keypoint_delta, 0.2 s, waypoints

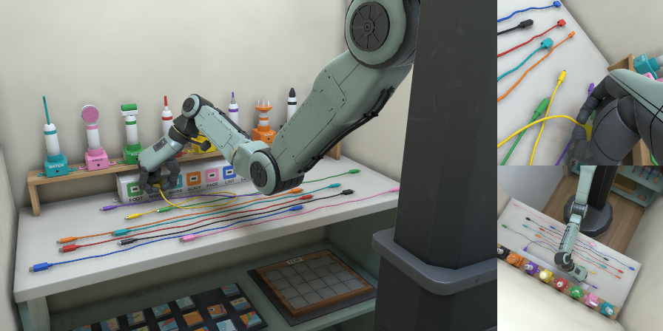R -265 496 1137, -9 97 21, -91 1 -41, 0, tips 22 41 129, 25 63 131, 8 53 81, -13 49 72. Base. Camera 533, -1 35 94, 100 2 0

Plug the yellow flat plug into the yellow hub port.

R496499508497500502497500501t504529483i505478482m500501495r500502496 B500500500
